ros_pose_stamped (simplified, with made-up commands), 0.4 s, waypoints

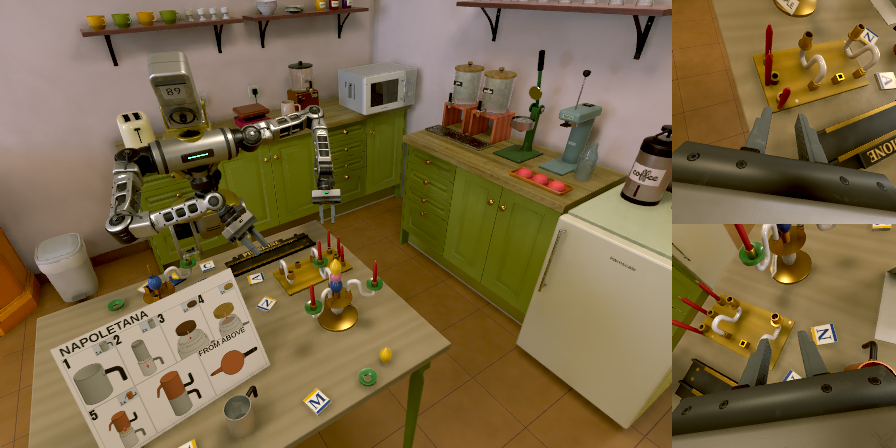R 510 71 172, 54 43 -72, 61 -79 -2, 35. L 408 374 116, 60 -31 -74, -45 -89 1, 30. Base. Camera 1516 -182 914, -74 39 -55, 49 87 -3
right_pose: {position: {x: 0.5099, y: 0.0708, z: 0.1720}, orientation: {x: -0.879, y: -0.297, z: -0.350, w: 0.129}}
right_gripper: {position: 0.0354}
left_pose: {position: {x: 0.4083, y: 0.3741, z: 0.1159}, orientation: {x: 0.908, y: -0.214, z: 0.350, w: 0.086}}
left_gripper: {position: 0.0304}
base: {forward: 0.0000, left: 0.0000, turn_left: 0.000}

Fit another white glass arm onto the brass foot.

right_pose: {position: {x: 0.5313, y: 0.1136, z: 0.1224}, orientation: {x: -0.872, y: -0.316, z: -0.347, w: 0.140}}
left_pose: {position: {x: 0.4138, y: 0.3717, z: 0.1087}, orientation: {x: 0.908, y: -0.214, z: 0.349, w: 0.085}}
